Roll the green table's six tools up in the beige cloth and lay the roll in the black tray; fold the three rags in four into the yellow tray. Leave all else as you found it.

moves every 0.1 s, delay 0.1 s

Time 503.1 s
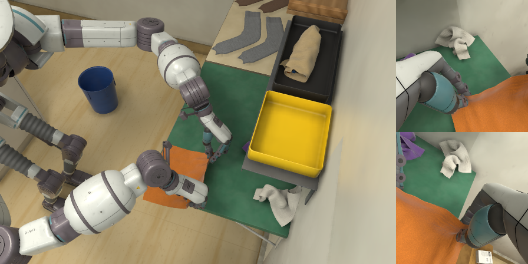C556 R493763359494599509594509467000t519548654i526562654m505561655e370722309 L511762401480594470406491533000t521447653i534436655m505440654e449729530

hold
L500500500
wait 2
R499499500500500499500 L498499501500500499500
R496498501500500498500 L495498501499500498500
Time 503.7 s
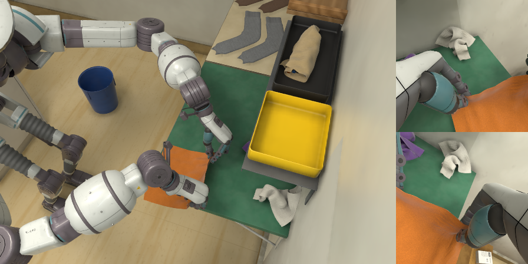C556 R493763360494599509594509467000t519548654i526562654m505561655e370722309 L511762401481594470406491533000t521447653i534436655m505440654e449729530

R493497502499501497500 L491496503499500496500
R490496503498500496500 L488495504499500495500
R487495505498500494500 L485494506498500494500
R485495506498500493500 L483494506498500493500e495500519
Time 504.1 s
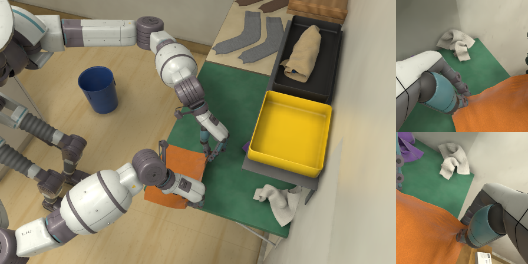C556 R490761360499600507594503467000t519548654i526562654m505561655e366723306 L508760402487594469406497533000t521447653i534436655m505440654e447730535

R484495506498500493500e484500489 L481494507498500493500e495499519
R484495506497500493500e483499489 L480494506498500493500
R484497505497500493500 L481496506498500493500
R485499506498500493500 L482498506498500492500
